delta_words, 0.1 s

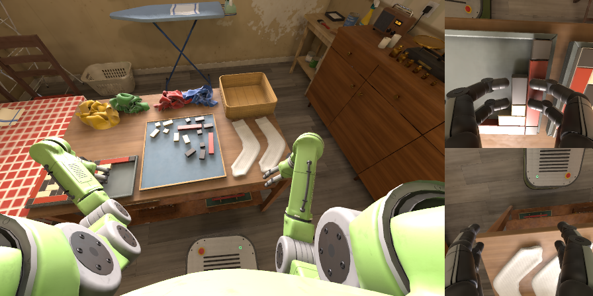R 260 670 277, 0 100 0, -100 0 -8, 126, tips 18 -74 147, 18 74 147, -18 74 147, -18 -74 147. L -558 711 288, 0 100 0, -99 0 -17, 29, tips 18 23 130, 18 -22 131, -18 -23 131, -18 23 131. Base. Camera 741, 0 84 55, 100 0 0

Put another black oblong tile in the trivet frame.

R tipaway 0 L up 7 away 1 open 3t500501500i500498500m500498500r500502500 B500500500
